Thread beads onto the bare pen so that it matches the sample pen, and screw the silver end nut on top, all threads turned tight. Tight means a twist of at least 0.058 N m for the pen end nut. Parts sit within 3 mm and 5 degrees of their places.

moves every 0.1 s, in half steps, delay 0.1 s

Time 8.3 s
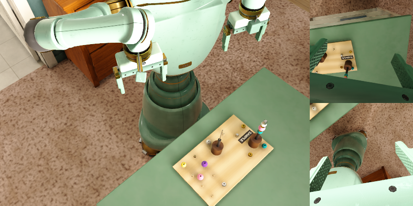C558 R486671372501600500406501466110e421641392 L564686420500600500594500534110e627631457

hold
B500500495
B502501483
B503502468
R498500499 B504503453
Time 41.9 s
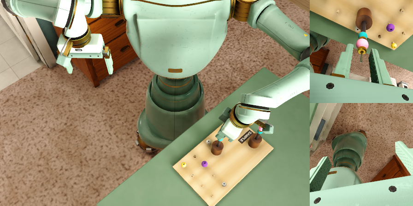C558 R448671386501600500400501505110e395641429 L545722358475596514446498416028e616677395

L466542529486490475500
L478570524481488467500
L492584516481488467500
L501582507482488470500
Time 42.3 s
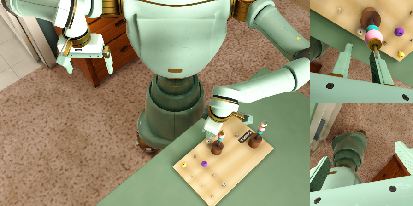C558 R448671386501600500400501505110e395641429 L539733364496600503452500412031e609677391

L503566504488492480500
L504546502494496490500
L504524502
L502506501498500499500
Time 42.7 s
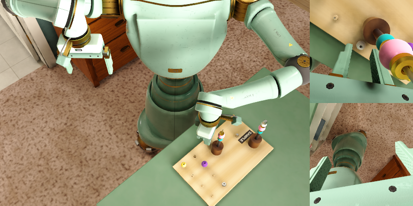C558 R448671386501600500400501505110e395641429 L539746364509600496457500410031e603681389

hold
hold
L499508502
L500520500
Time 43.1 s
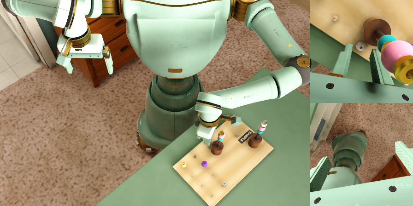C558 R448671386501600500400501505110e395641429 L539747364509599495457500410031e603682389

L500526500
L500524500
L500520500
L501514503
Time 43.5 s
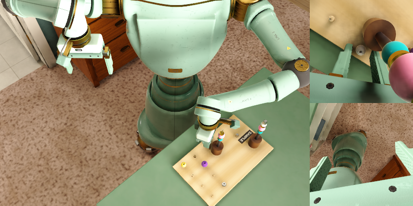C558 R448671386501600500400501505110e395641429 L539752364509599496457500410031e602685389

L501508503
L500504500
hold
hold
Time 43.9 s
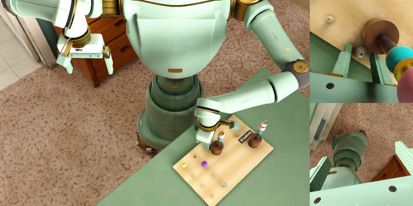C558 R448671386501600500400501505110e395641429 L539754364509599495457500410031e602687389

L501498503500502500469
hold
hold
L500500500
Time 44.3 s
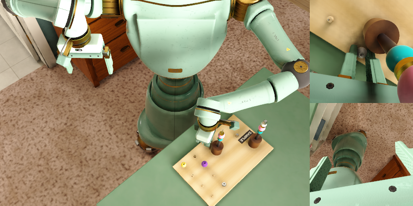C558 R448671386501600500400501505110e395641429 L539754364509599495456500410016e602686389

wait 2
L496478503
L494454506
L493432505501500498500
L494416503
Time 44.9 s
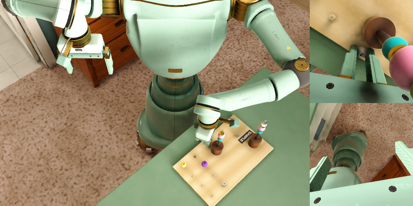C558 R448671386501600500400501505110e395641429 L539749365509599495456500410016e602683389

L498408499
L506410494
L512410486
L518414480
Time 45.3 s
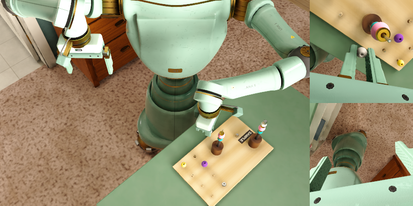C558 R448671386501600500400501505110e395641429 L538730364509599496456500410016e602670389

L519424478
L519440478
L518462480
L516482483
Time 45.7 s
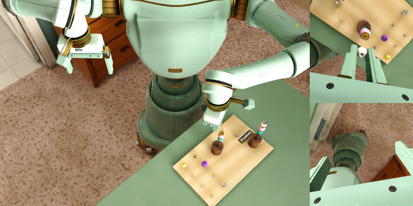C558 R448671386501600500400501505110e395641429 L542714359510599496456501410016e604661391

L509494491
hold
L502500501
hold
L502500501
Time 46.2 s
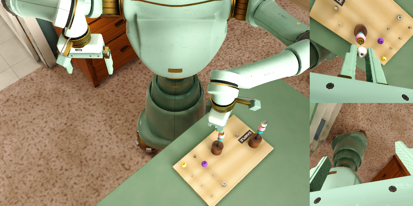C558 R448671386501600500400501505110e395641429 L545712357510599496456501410016e604660392

L506506501495500504500
L511510501494500508500
L508508502
L504508500
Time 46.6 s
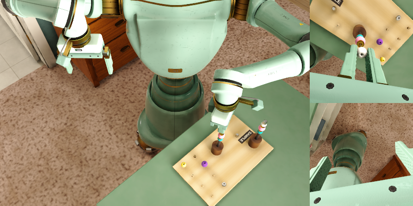C558 R448671386501600500400501505110e395641429 L546713357506600493456496410016e607662393

L500508500
L499508502
L499508502
L499510502
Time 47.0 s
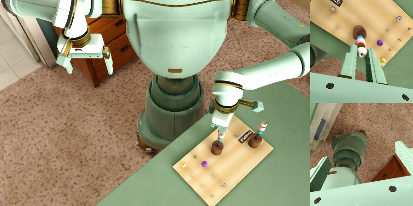C558 R448671386501600500400501505110e395641429 L546715357506600493456497410016e608663393

L500514500
L500518500
L502516501
L501508503
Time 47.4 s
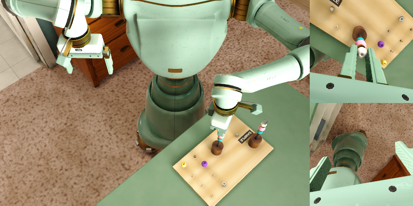C558 R448671386501600500400501505110e395641429 L546719357506600493456497410016e608665392

L499504502
L500502500
L500502500
hold
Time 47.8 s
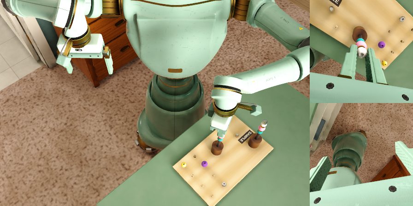C558 R448671386501600500400501505110e395641429 L546720357506600493456497410016e608666392

hold
hold
L500498500500500500515
hold
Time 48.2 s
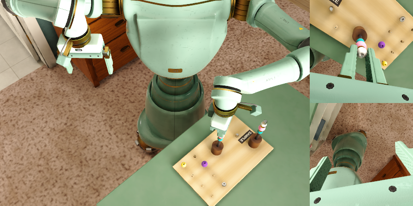C558 R448671386501600500400501505110e395641429 L546720357506600493456497410016e608666392

hold
L501500503
hold
hold
L503470504503494499495
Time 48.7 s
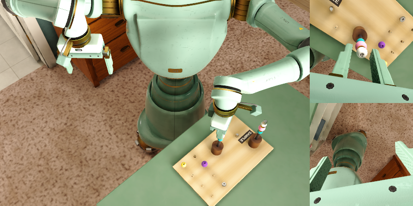C558 R448671386501600500400501505110e395641429 L546720357506600493456497410031e608666392

L508446506506486497500
L528458520504472497500
L548492533501456498500
L554536536501446498500
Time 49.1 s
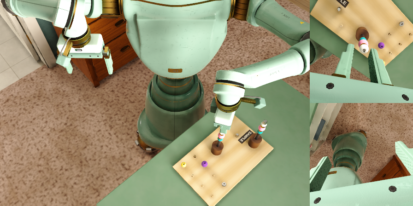C558 R447671386501600500400501505110e395641429 L549713359508600496467499406026e609660394

L549574531500440500500
L544592528500438500500
L538594527501442498500
L532588524503452499500
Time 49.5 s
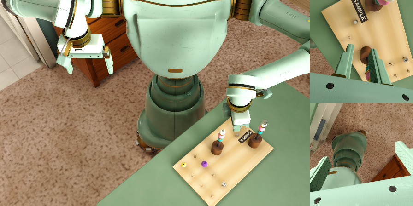C558 R448671386501600500400501505110e395641429 L560726366510600500511499401026e619664399

L526578519500464500500
L518562512500478500500
L511546508500490500500
L504524505
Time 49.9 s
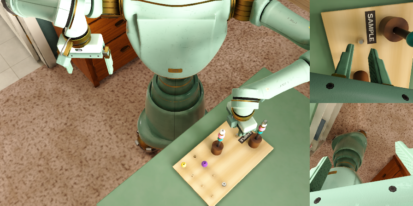C558 R448671386501600500400501505110e395641429 L565744370509599504538500408026e623672401

hold
hold
L502508501
L502520501
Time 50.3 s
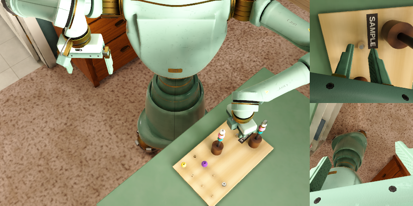C558 R448671386501600500400501505110e395641429 L566747371509599504540500408026e623674401

L502524501
L500524500
L500520500
L500514500
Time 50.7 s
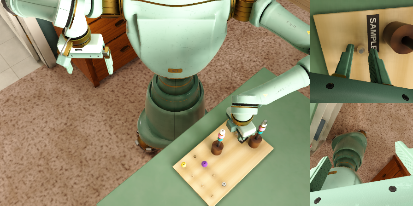C558 R448671386501600500400501505110e395641429 L566752371509599504539500408026e623677401

L501508503
hold
L500500500
L500500500500500500474
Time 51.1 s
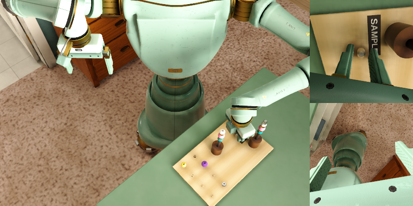C558 R448671386501600500400501505110e395641429 L566754371509599504539500408026e623678401

hold
hold
hold
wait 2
R521518495496494500460 L495474497
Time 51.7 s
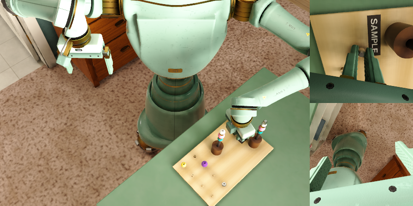C558 R448671386501600500400501505110e395641429 L566754371509599504539500408012e623678401

R545540488488488501460 L489448494500496500500
R567558481481480501460 L483428489500480500500
R581570475474472497460 L477416483502458501500
R590574471469464495500 L474418484502430501500
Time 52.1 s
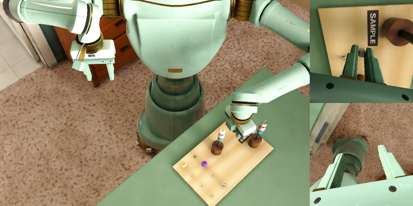C558 R456679383500600492400500496053e397644424 L564744369509600504546500411012e622672400

R595574471464460492500 L475428487500408500500
R597572472461458488500 L479438489500400500500
R599572471460454485500 L479440489502398501500
R599570471460454481500 L478444486502398501500
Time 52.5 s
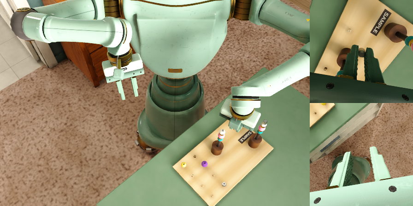C558 R477696377511594468405500468030e402653413 L559728366504599509590500456012e617659399

R603570473462454477500 L476446485500398500500
R604568476464452474500 L474444484500398500500
R603566478465454472500 L474444481500400500500
R602566480469458472500 L468450479500406500500e473462504
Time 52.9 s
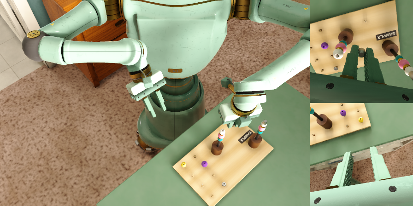C558 R499711370538579452422500438030e406668405 L554716362496599510595500532012e613648400

R602566480474460472500 L466460475500416500500e471474498
R600568479480464473500 L476492481500444500500e480492494
R595564479483472477500 L489522492499476502500
R584558479488482484500 L496522498499492502500
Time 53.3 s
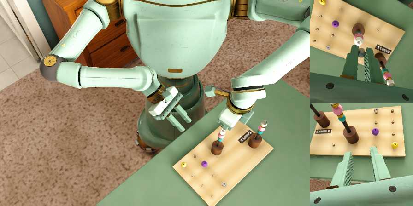C558 R521726365566560455443500418030e414689401 L548709357492599507560499580012e607642400

R571550481493490492500
R554538484
R539526487 L499500502
R520514493
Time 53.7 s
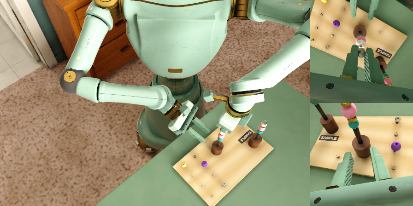C558 R537737361574553458451500413030e426701398 L547712357491599506557500582012e607643399

hold
hold
hold
R511498492
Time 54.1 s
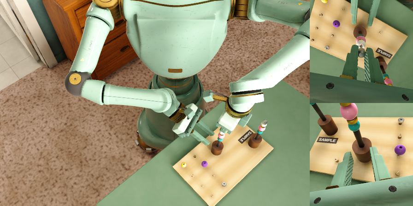C558 R539738360574553458451499413030e429702397 L547712357491599506557500582012e607643399

R524498485501500498500
R530498482
R530498482
R524500485
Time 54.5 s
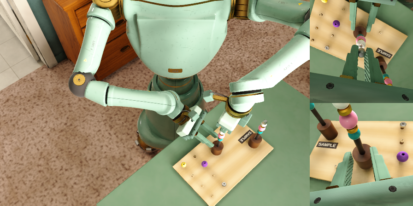C558 R544738357574552458451500413030e433702396 L547712357491599506557500582012e607643399

R516500491
R509498496
R505498498
hold
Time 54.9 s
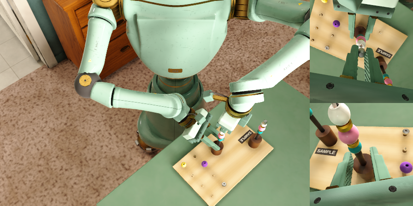C558 R548738355574552458451500413030e438701395 L547712357491599506557500582012e607643399

hold
R499500502500500500470
hold
hold
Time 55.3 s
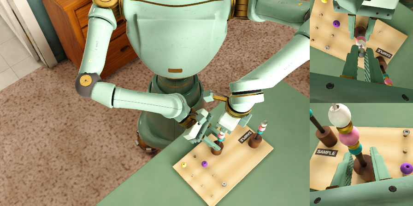C558 R548738354574552458451500413028e438701395 L547712357491599506557500582012e607643399

hold
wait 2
L495502502
L491506500501498498500
L494508499
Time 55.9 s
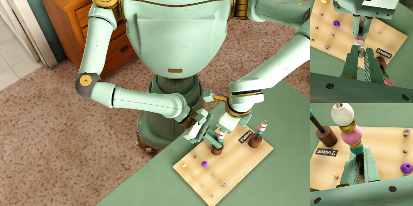C558 R548738355574552458451500413009e438701395 L547712357491599506557500582012e607643399

L499506502500500500500
L501504503
L499504502
L500506500
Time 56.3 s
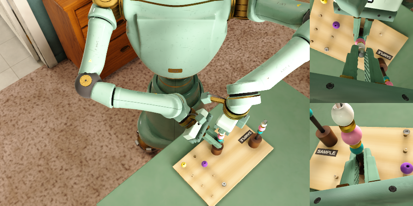C558 R548738355574552458451500413009e438701395 L546714357491599507556500583012e606644398

L500506500
L499506502
L499504502
hold
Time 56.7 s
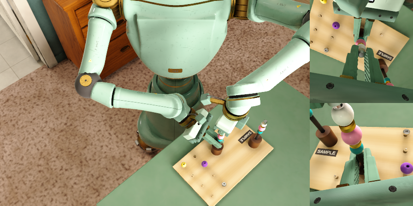C558 R548738355574552458451500413009e438701395 L546715357491599507556500583012e606645398

hold
L502500501500528500500
L501500503500560500500
L501500503500586500500
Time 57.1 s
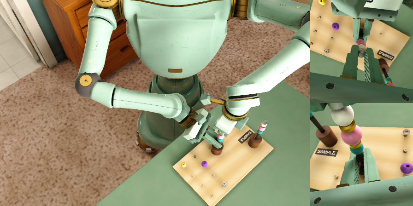C558 R548738355574552458451500413009e438701395 L546716357492599507563500577012e606646397

L501500503502602501500
L501500503502608501500
L502500501502608501500
L501500503502610501500
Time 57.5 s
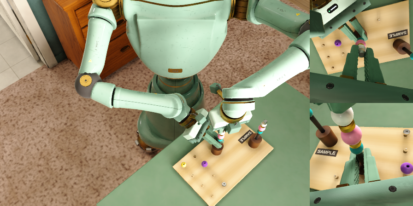C558 R548738355574552458451500413009e438701395 L546716357498599511599500515012e605652394

L501500503499610502500
L499500502499610502500
L500500500502610501500
L500500500502612501500
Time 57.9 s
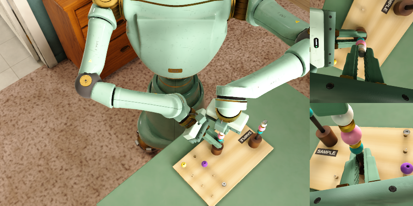C558 R548738355574552458451500413009e438702395 L546716357506599509577501436012e604658392

L501500503500610500500
L501500503500610500500
L499500502502608501500
L500500500502610501500
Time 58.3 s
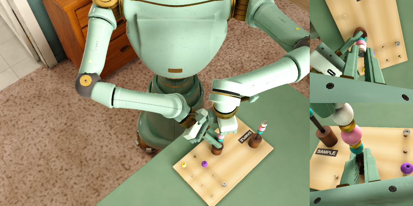C558 R548738355575552458451500413009e438702395 L546716357511599501502501400012e604666390

L499500502502610501500
L499500502502610501500e511552501
L499500502502610501500
L499500502502608501500
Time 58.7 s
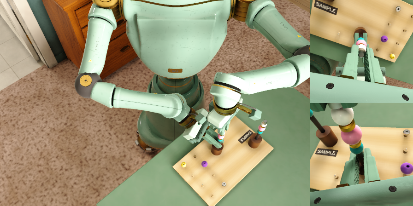C558 R548738355575552458451500413009e438702395 L546716356507600493426501433012e607675390

L499500502500610500500
L499500502500612500500
L499500502502612501500e505528507
L499500502502610501500e508512506
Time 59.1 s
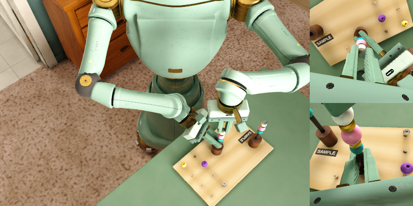C558 R548738355574552458451500413009e438702395 L546716356499600490401500510012e608686391

L498500504500610500500e504514505
L498500504500610500500e501514503
L499500502502608501500e500506500
L499500502502592501500
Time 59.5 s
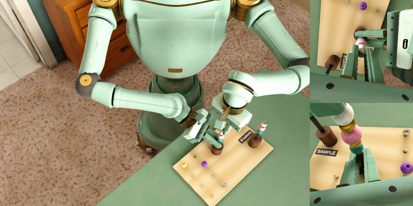C558 R548738355574552458451500413009e438701395 L546716357492599494442500581012e609689392

L499500502500570500500
L499500502500540500500
hold
hold
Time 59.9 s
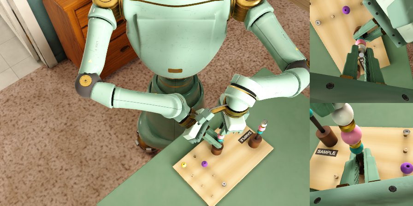C558 R548738355575552458451500413009e438702395 L546716357490599500491499600012e607691392

L499500502500500500510
hold
hold
hold
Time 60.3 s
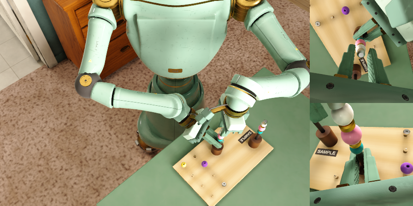C558 R548738355574552458451501413009e438701395 L546716357490599500492499600022e607691392

L501498503500496500500
L500498500500472500500
L500498500501442498500
L502500501502414496500
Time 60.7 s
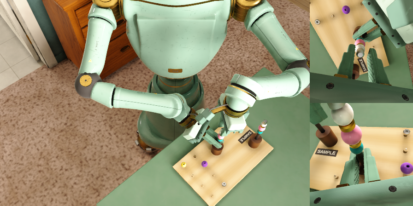C558 R548738355574552458451500413009e438701395 L546716357490599499483499599022e608690392

L502500501500394496500
L500498500502388496500
L500498500501386498500
L502498501501386498500e498460499
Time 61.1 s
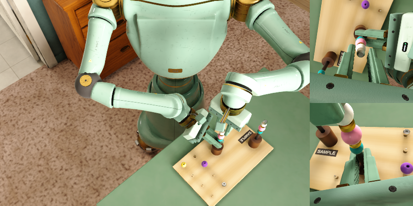C558 R548738355574552458451500413009e438701395 L546716357495600495420499560022e610682392

L501498503503388499500
L499498502503386499500
L499500502503386499500
L501498503504386502500
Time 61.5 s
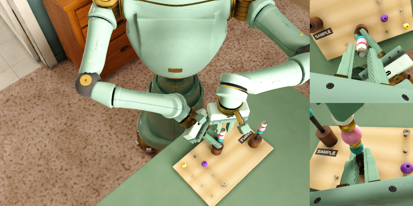C558 R548738355574552458451500413009e438701395 L546716357502600495403500478022e609672392

L502498501502388501500
L500498500502388501500
L499498502501386503500
L499498502501386503500
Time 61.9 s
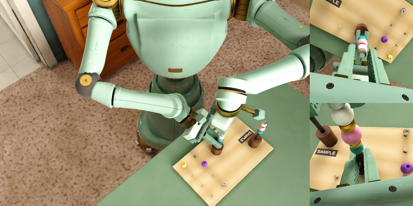C558 R548738355574552458451500413009e438701395 L546716357503600500454501411022e608663392

L499498502501386503500
L499500502499388502500
L499500502497388501500
L502498501497386501500
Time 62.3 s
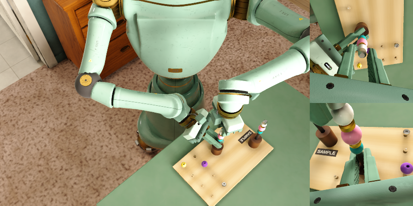C558 R548738355574552458451500413009e438701395 L546716357501600502539501408022e607656394

L502498501500386500500
L499498502500388500500
L499498502498388499500
L499498502500388500500
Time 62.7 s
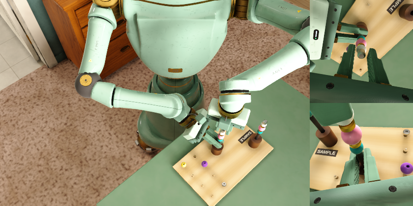C558 R548738355574552458451500413009e438701395 L546716357500600501596500471022e605648396

L500498500500388500500e489476508
L500498500498388499500e496492503
L500498500500390500500e500500500
L502498501500406500500e500500500
